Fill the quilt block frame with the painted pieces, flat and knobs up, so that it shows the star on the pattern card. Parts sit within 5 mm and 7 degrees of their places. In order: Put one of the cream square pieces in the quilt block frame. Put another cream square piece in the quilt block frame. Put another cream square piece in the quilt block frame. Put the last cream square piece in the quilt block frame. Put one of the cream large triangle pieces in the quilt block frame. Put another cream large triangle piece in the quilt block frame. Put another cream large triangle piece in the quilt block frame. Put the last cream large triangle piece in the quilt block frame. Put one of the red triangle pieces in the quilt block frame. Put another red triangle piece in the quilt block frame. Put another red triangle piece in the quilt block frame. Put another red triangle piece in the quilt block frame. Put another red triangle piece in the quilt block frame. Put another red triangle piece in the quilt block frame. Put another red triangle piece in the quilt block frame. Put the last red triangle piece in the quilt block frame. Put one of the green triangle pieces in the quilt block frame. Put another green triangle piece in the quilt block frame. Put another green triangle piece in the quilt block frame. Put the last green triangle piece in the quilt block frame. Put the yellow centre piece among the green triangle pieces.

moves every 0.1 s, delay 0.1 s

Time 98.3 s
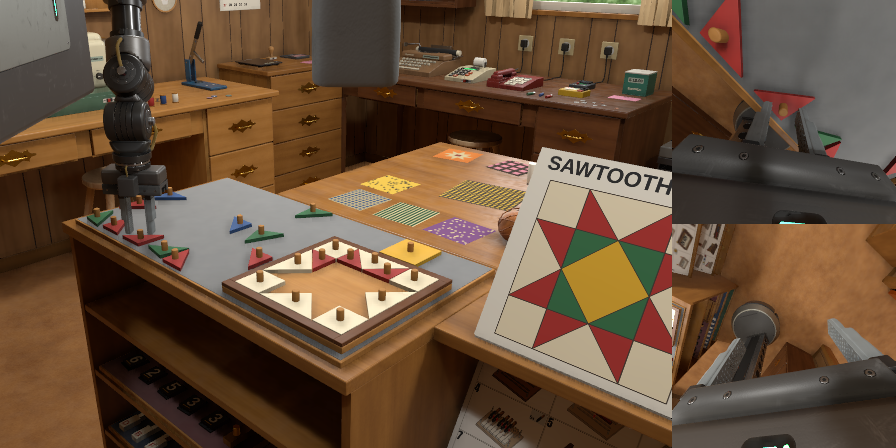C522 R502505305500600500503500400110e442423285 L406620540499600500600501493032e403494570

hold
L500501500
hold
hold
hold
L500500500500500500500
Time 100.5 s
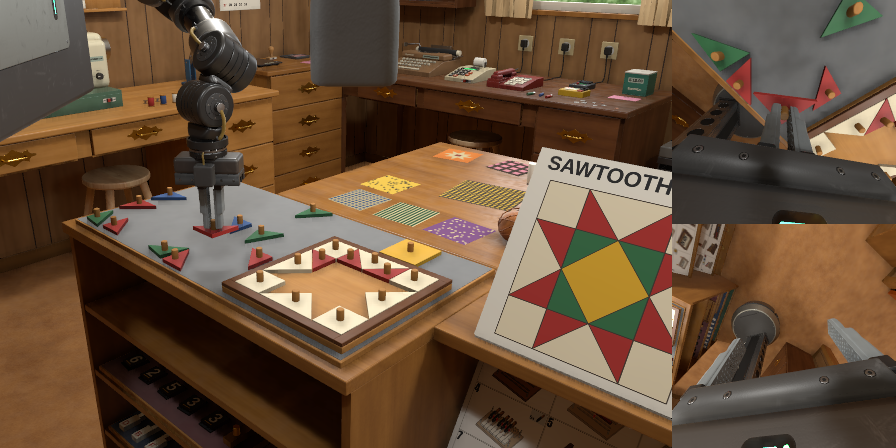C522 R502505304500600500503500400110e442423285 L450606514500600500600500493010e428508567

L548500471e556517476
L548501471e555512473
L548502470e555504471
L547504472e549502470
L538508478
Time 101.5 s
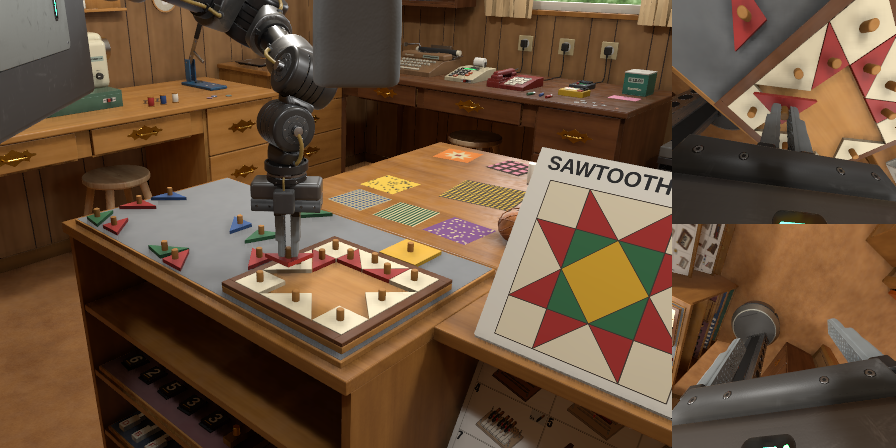C522 R502505305500600500503500400110e442423286 L482611495500600500600500493010e464518548

hold
L500508500
L500516500
L499520501
L500516501
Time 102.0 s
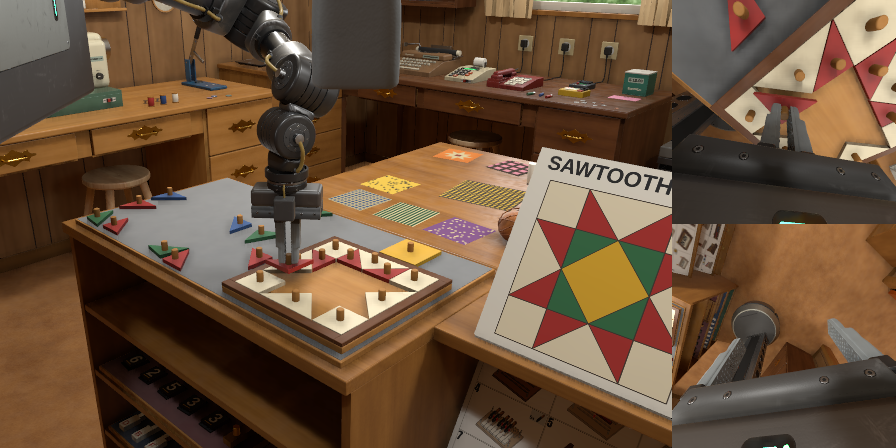C522 R502505304500600500503500400110e442423285 L482614494500600500600500493010e464520547

L497510501
L496506501500499500500
hold
L498502500500500500514
L499501500500500500513
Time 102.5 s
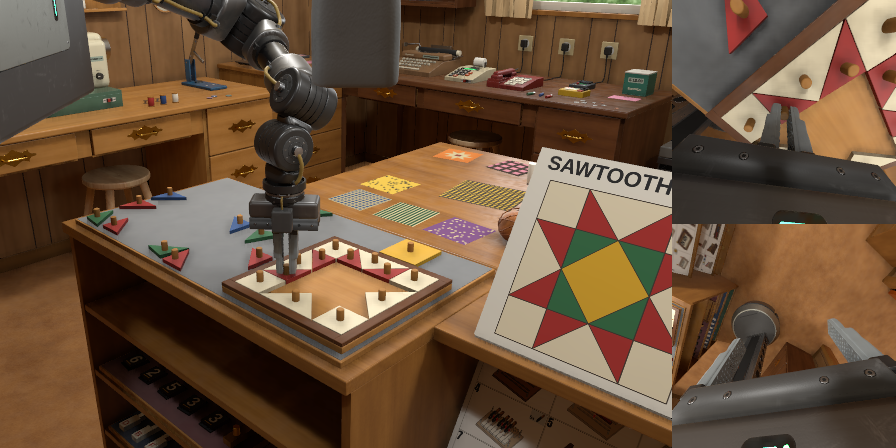C522 R502505304500600500503500400110e442423285 L481619495500600500600500494010e463523547

hold
L500500500
hold
hold
L500486500
L498474502
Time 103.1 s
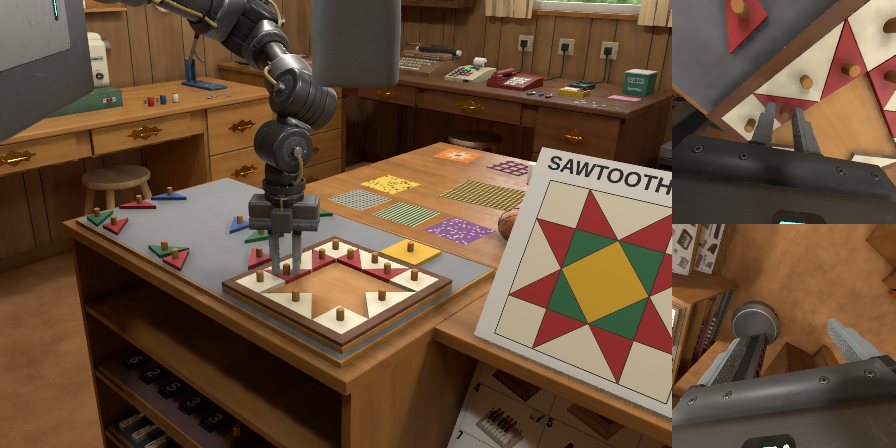C522 R502505305500600500503500400110e442423285 L481619495500600500600500494023e463523547

L488473509500498500500
L474483517500496500509
L461493526500494500500
L453498531500494500500
L451500533500493500500
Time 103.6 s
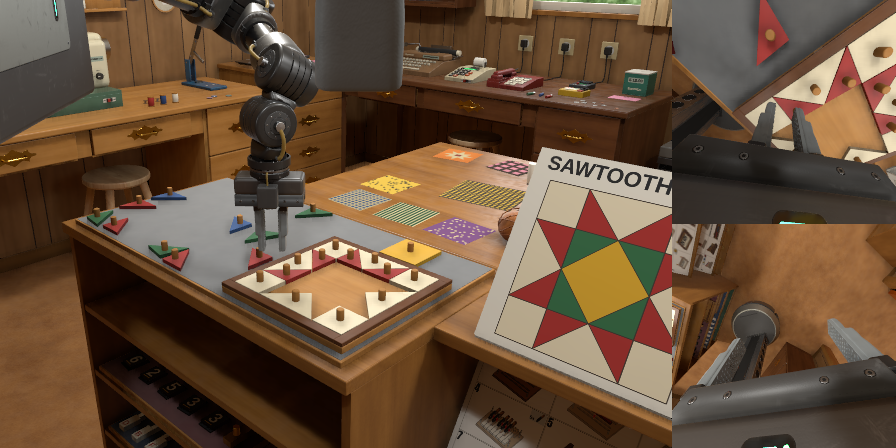C522 R503505304500600500503500400110e442423285 L473610500500600500600500498024e456517554

L451500533500493500500
L452499532500493500500
L451500532500493500500
L450500532500493501500
L451500533500493500500
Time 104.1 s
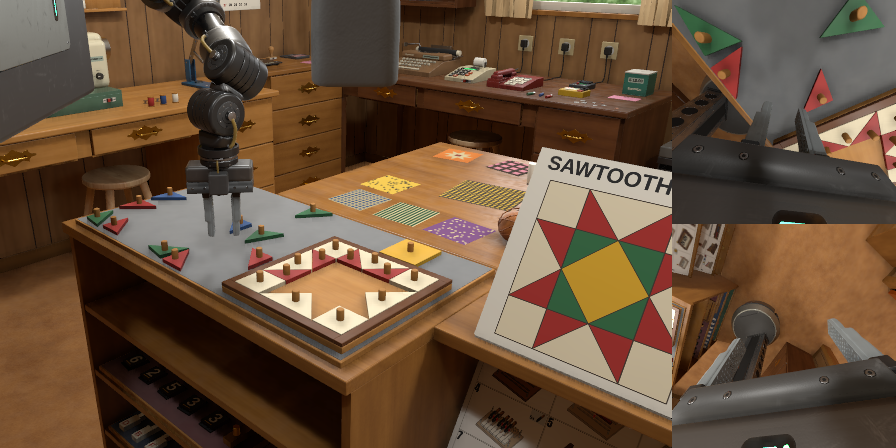C522 R502505304500600500503500400110e442423285 L450610516500600500600500510032e430509566

L451499533500494500500
L451499533500494500500
L451500532500493500500
L452500532500493500500e462465500
L452499532499493500500e466470497
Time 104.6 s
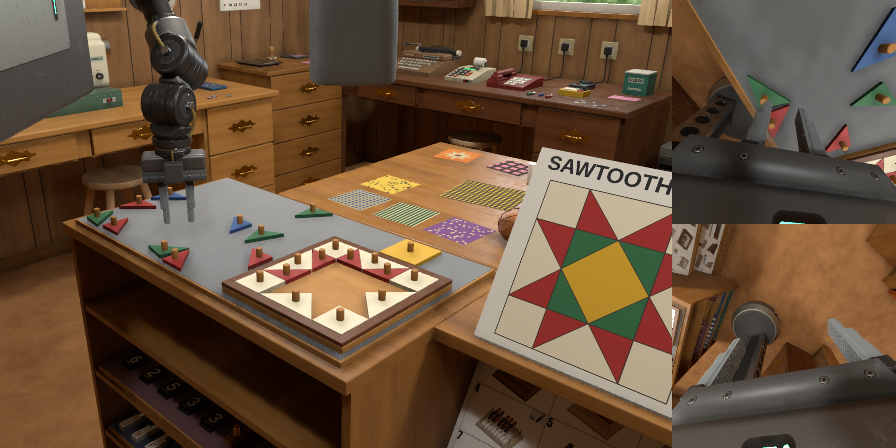C522 R502505305500600500503500400110e442423285 L426610532500600501598500521032e406493571

L452499533499493499500
L451500533500493500500
L451500533500493500500
L452502532500493500500
L454504531500494500500e499495499
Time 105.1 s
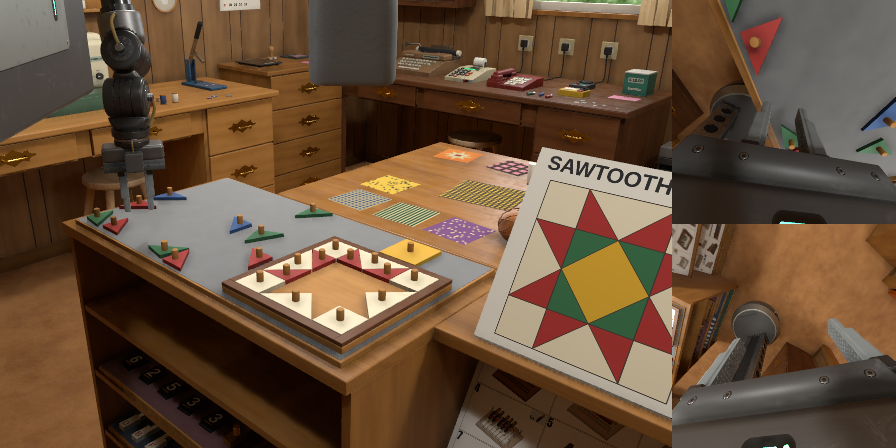C522 R502505305500600500503500400110e442423285 L403610547500600500595500532032e394481569

L464510524500495500500e510507502
L476515516500496500500e517517504
L489512507500497500500
L496506503
hold
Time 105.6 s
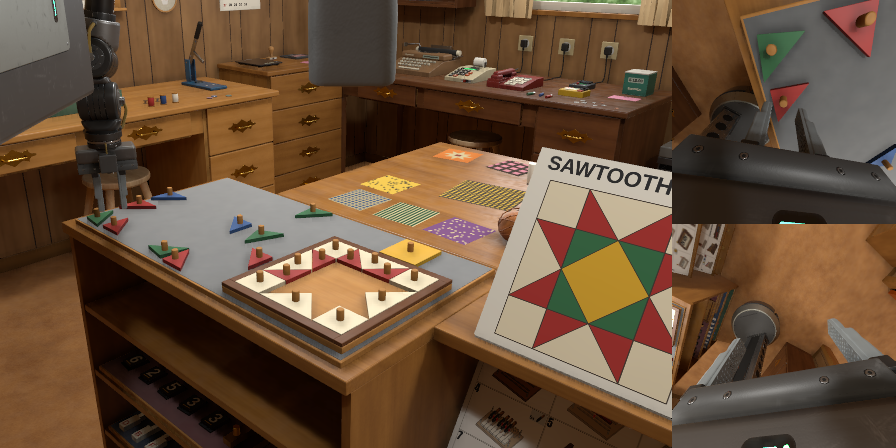C522 R502505305500600500503500400110e442423286 L388614558500600500592500539032e397483570

hold
L500499499
L500504500
L501513500
L500519500
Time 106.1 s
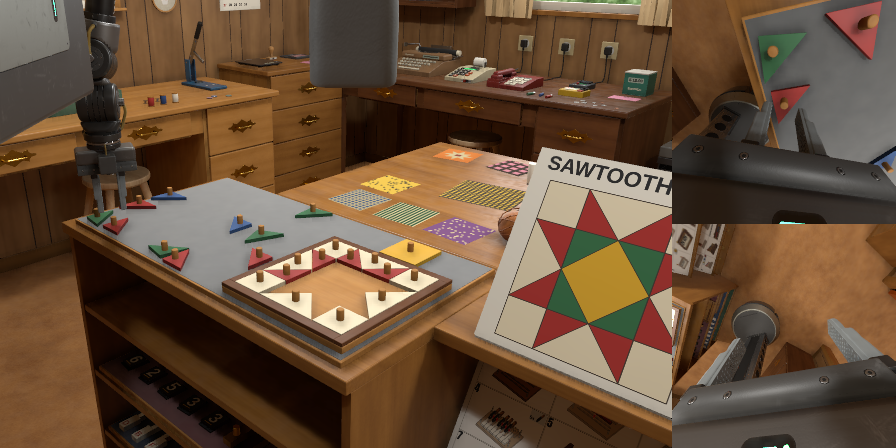C522 R502505304500600500503500400110e442423286 L387615558500600500592500540032e398484570

L500517499
Re500499500 L500510500500500500468e510513501
L500505500
hold
hold
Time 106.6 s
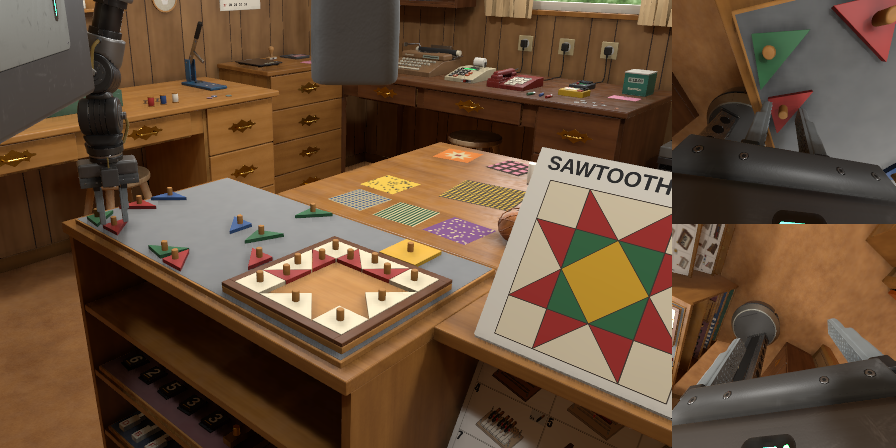C522 R502505305500600500503500400110e442423286 L387621558500600500592501540028e402491570

hold
hold
hold
hold
L500486499
L503472497500503500500
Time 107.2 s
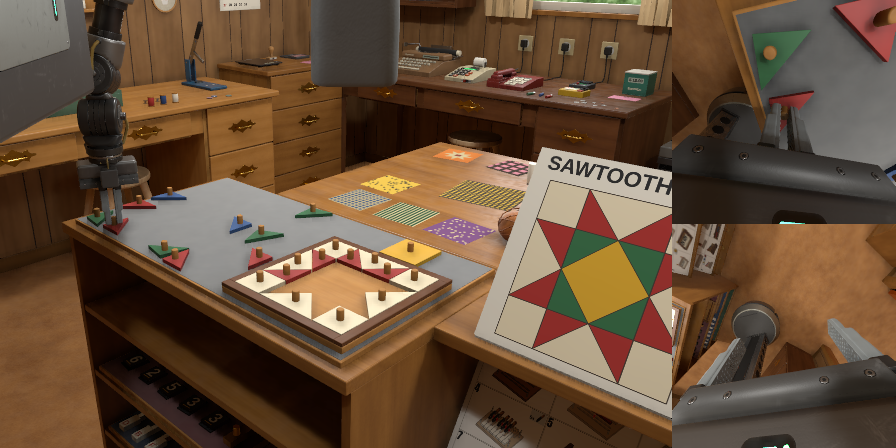C522 R502505305500600500503500400110e442423286 L387621558500600500592500540010e402492570

L514462489500510500500
L528465478500517500500
L540476468500520500500
L547487463500522500500
L550496461500522500500
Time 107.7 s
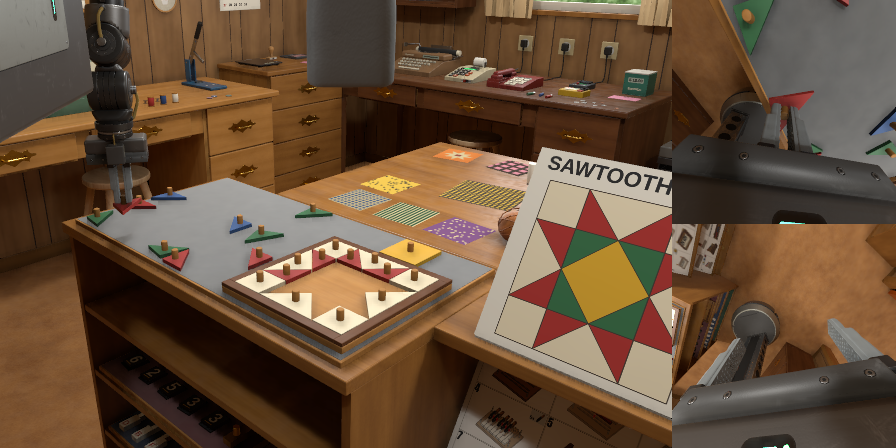C522 R502505304500600500503500400110e442423286 L399607549500600500598500519010e398477569

L550500462500522500500
L550501461499522500500
L549501461499522500500
L550500461500522500500
L550500461500522500500
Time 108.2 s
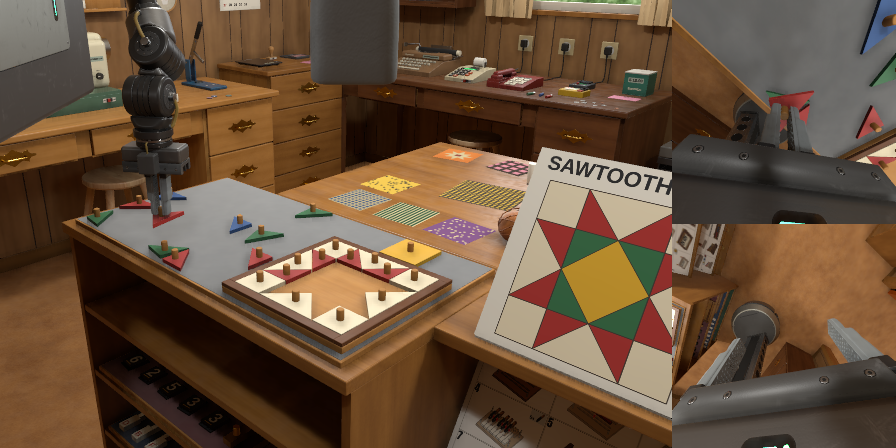C522 R502505305500600500503500400110e442423286 L422607530500600500598500482010e404487571

L550500461500522500500
L549501462500522500500
L550501462501522500500
L549500462501522501500e567545475
L549500461501522501500e573532471
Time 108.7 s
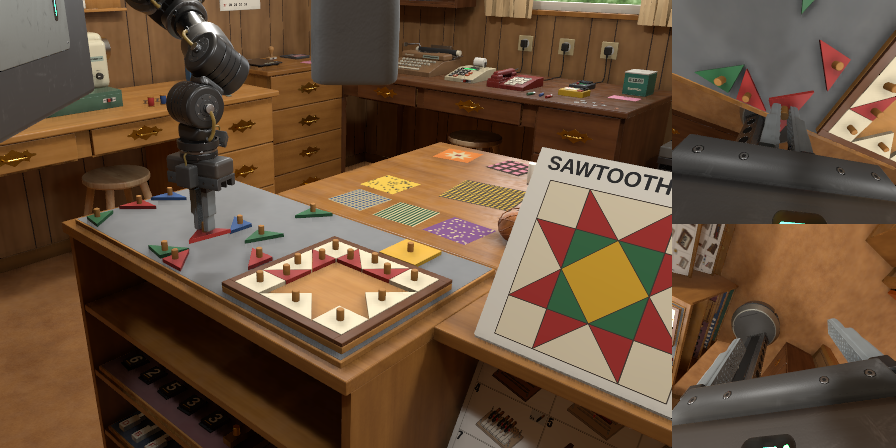C522 R502505305500600500503500400110e442423286 L446607511501600499585499448010e424512567

L549500461501522500500e575516467
L549501461501522500500e574504465
L549500461500522500500e571493462
L547502463500522500500e565486461
L543504466500521500500e555485462
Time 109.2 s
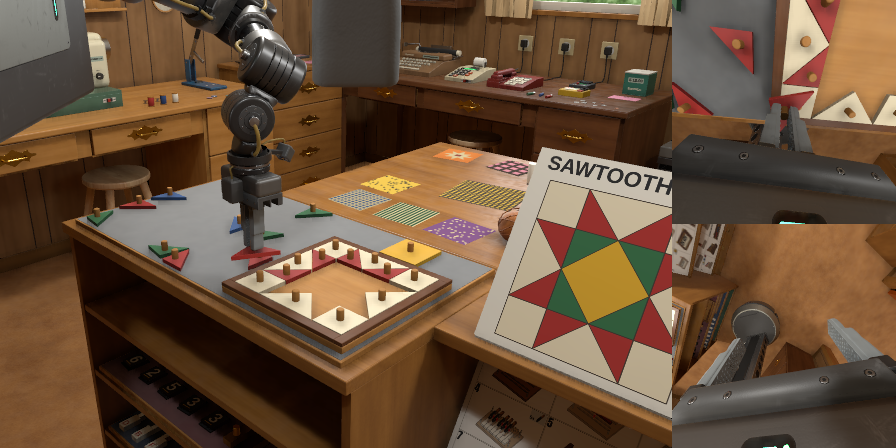C522 R502505305500600500503500400110e442423286 L470607493500600500561500421010e459519551

L534508473500518500500e538492470
L522511482500514500500
L511509491500509500500
hold
hold
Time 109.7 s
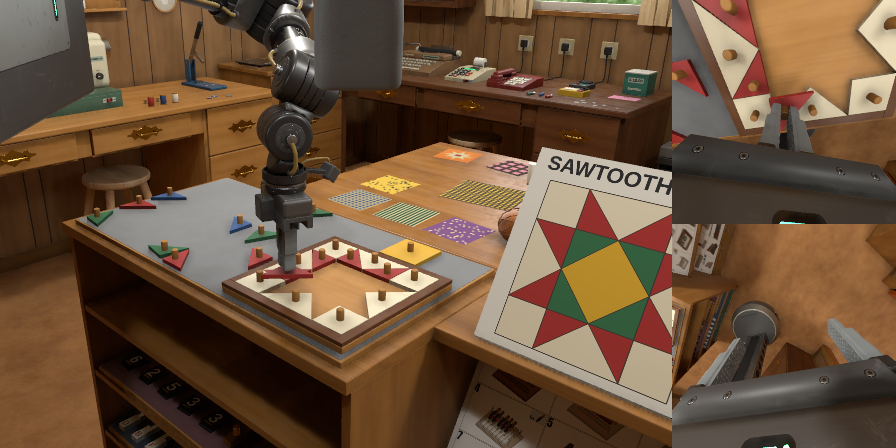C522 R502505304500600500503500400110e442423286 L482611483500600501540501408010e476517537

hold
hold
L499509500
L499517500
L498520500
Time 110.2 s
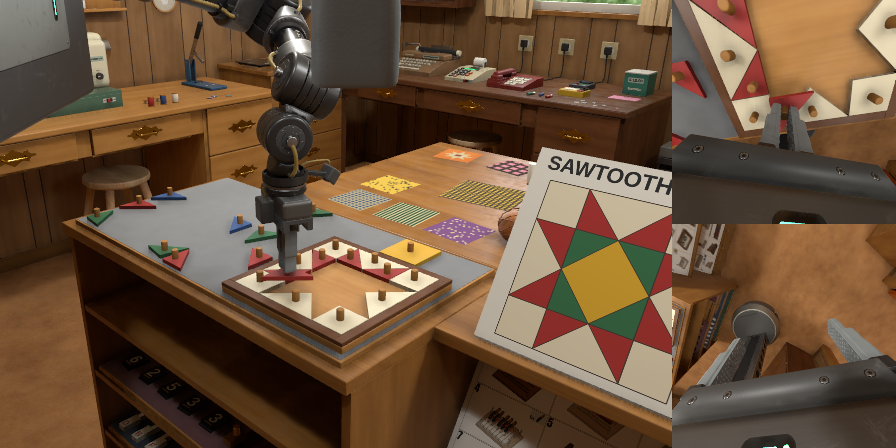C522 R502505304500600500503500400110e442423286 L482612483499600500540501408010e476517538

L499515500
L498510500
L497506499
L497503499
L499501499500500500514
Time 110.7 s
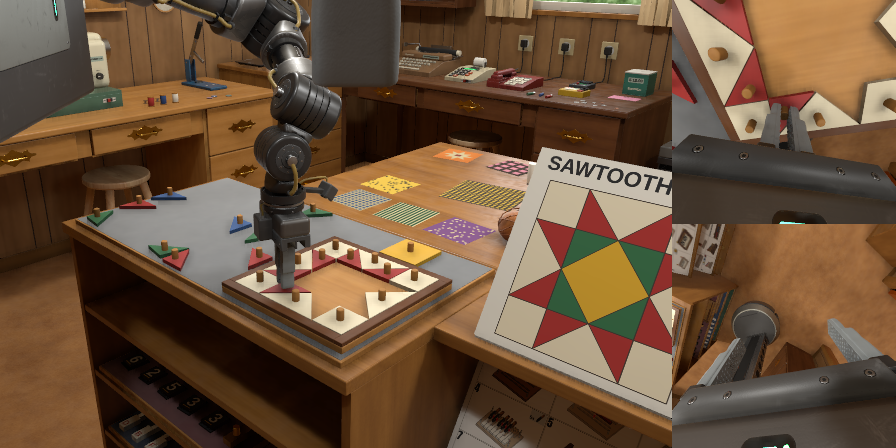C522 R502505304500600500503500400110e442423286 L481618483500600500540501408010e474522537

L500501500500500500512
hold
L500500500
hold
hold
L500486500
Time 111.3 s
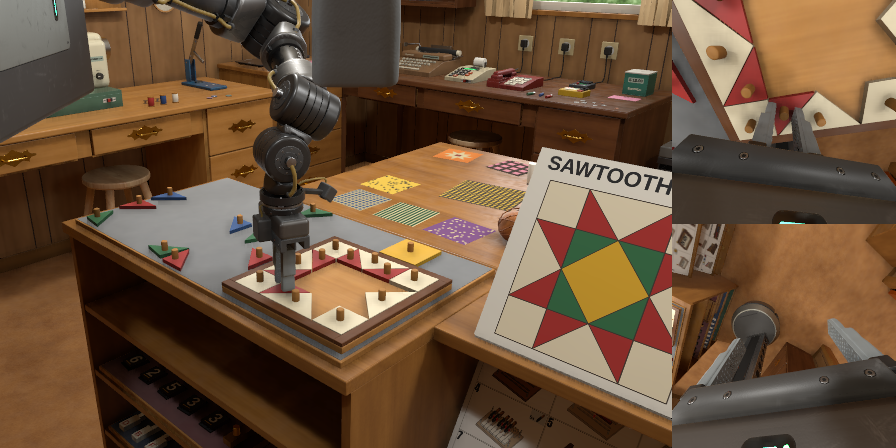C522 R502505305500600500503500400110e442423286 L481619482500600500540501408022e474522537

L499474502
L495473514500496500500
L488484528500493500509
L484494540500490500500
L482498545500490500500e462486536
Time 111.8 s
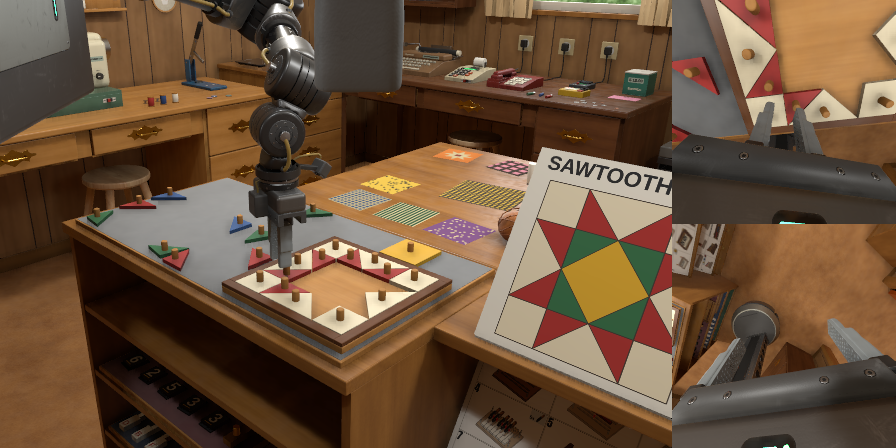C522 R503505304500600500503500400110e442423286 L478610489500600500545500411031e471517542

L482500546500489500500
L482500545500489500500
L483501543500488500500
L483504541500489500500
L486511535500490500500
